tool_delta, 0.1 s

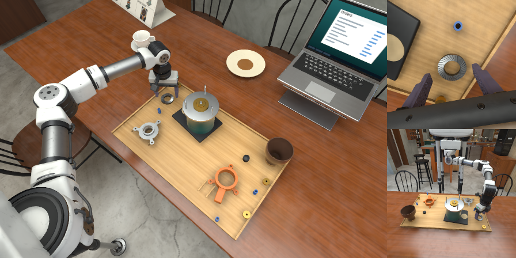R -132 759 623, 0 100 -1, -100 0 5, 76. Base. Camera 1537, -2 86 51, 100 2 0

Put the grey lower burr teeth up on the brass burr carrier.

R501501514 B500500500
